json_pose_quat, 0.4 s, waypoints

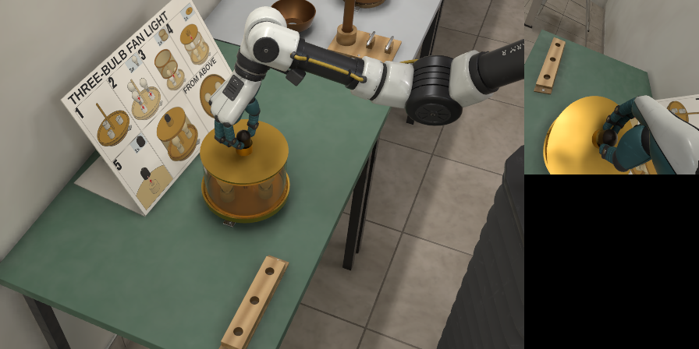R 556 -340 182, -13 -11 -99, 77 62 -17, 19, tips 15 29 124, 24 61 125, 6 63 125, -10 41 58, -21 40 53. Base. Camera 510 588 1115, 1 -66 -75, -100 0 -1
{"arm": {"position": [0.556, -0.340, 0.182], "rotation": [0.036, -0.431, -0.898, 0.079], "gripper": 0.019, "thumb": [0.015, 0.029, 0.124], "index": [0.024, 0.061, 0.125], "middle": [0.006, 0.063, 0.125], "ring": [-0.010, 0.041, 0.058], "little": [-0.021, 0.040, 0.053]}, "base": [0.000, 0.000, 0.000]}

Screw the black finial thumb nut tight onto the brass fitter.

{"arm": {"position": [0.558, -0.342, 0.182], "rotation": [0.067, -0.786, -0.612, 0.056], "gripper": 0.004, "thumb": [0.018, 0.056, 0.113], "index": [0.022, 0.049, 0.120], "middle": [0.005, 0.050, 0.119], "ring": [-0.010, 0.041, 0.057], "little": [-0.021, 0.041, 0.051]}}
